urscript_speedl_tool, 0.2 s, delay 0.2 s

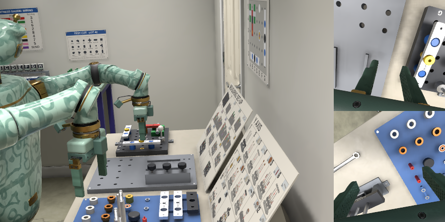R -211 432 946, -1 100 0, 30 0 95, 110. L -121 510 1505, -1 100 0, 2 0 100, 39. Base. Camera 599, -2 27 96, 100 6 0

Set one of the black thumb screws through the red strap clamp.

speedl(in_tool([0.000, 0.000, 0.000, 0.00, 0.00, 0.00]), a=5) # right
rq_move(0) # right
speedl(in_tool([-0.047, -0.241, -0.015, 0.00, 0.00, 0.00]), a=5) # left
rq_move(165) # left
set_base([0.000, 0.000, 0.00])
